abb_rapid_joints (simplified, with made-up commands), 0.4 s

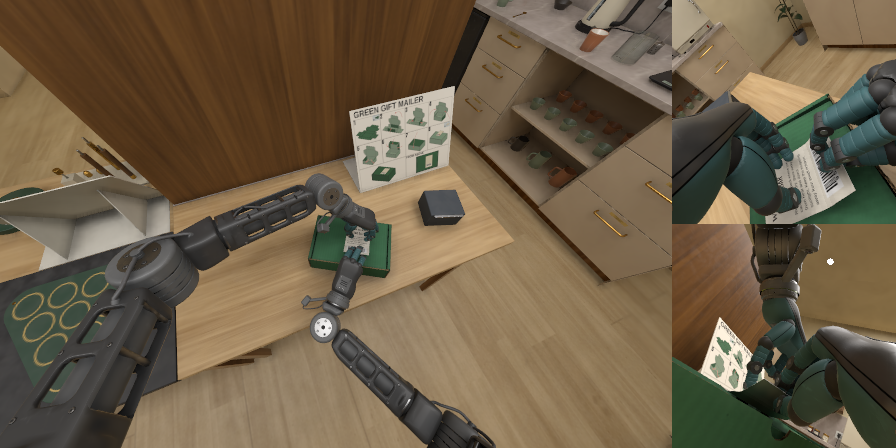R joints 0 3 -50 92 80 77 -86, 491 -59 882, 81 -40 -43, 38 -20 90, 0, tips 14 41 123, 22 49 124, 5 52 124, -10 43 56. L joints 71 15 -86 72 97 -55 -44, 542 -71 886, 1 2 -100, 3 100 2, 30, tips 14 -25 124, 24 -70 126, 6 -70 125, -10 -40 66. Torso joints 357. Base. Head 0 60. Camera 227 0 1504, 50 0 -87, 0 -100 0
T_ROB_R: MoveAbsJ [-0.1,2.9,-49.7,91.9,79.6,76.8,-86.4], v10, fine, tool0;
T_ROB_R: g_MoveTo 0.0;
T_ROB_R: Set_thumb [14.1,41.2,123.2];
T_ROB_R: Set_index [22.4,49.3,124.0];
T_ROB_R: Set_middle [5.0,52.5,124.0];
T_ROB_R: Set_ring [-10.1,43.3,55.9];
T_ROB_L: MoveAbsJ [71.4,15.5,-85.9,72.2,97.2,-55.3,-43.8], v10, fine, tool0;
T_ROB_L: g_MoveTo 30.2;
T_ROB_L: Set_thumb [14.4,-24.6,124.4];
T_ROB_L: Set_index [23.6,-70.0,125.6];
T_ROB_L: Set_middle [6.4,-69.6,125.3];
T_ROB_L: Set_ring [-10.2,-40.5,66.0];
Set_torso [356.6];
Set_base [0.0,0.0,0.0];
Set_head [0.0,60.0];

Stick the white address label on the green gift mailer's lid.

T_ROB_R: MoveAbsJ [0.1,3.0,-49.6,91.5,79.7,76.7,-86.1], v10, fine, tool0;
T_ROB_R: Set_thumb [18.2,68.1,110.2];
T_ROB_R: Set_index [18.3,30.9,113.7];
T_ROB_R: Set_middle [4.9,41.6,118.1];
T_ROB_R: Set_ring [-10.1,42.9,55.9];
T_ROB_L: MoveAbsJ [69.9,15.3,-86.5,71.6,96.7,-53.9,-44.6], v40, fine, tool0;
T_ROB_L: g_MoveTo 29.9;
T_ROB_L: Set_thumb [14.3,-24.4,124.4];
T_ROB_L: Set_index [23.5,-70.1,125.5];
T_ROB_L: Set_middle [6.3,-69.7,125.3];
T_ROB_L: Set_ring [-10.2,-40.5,66.1];
Set_base [-0.1,0.0,0.0];
Set_head [-0.1,60.0];
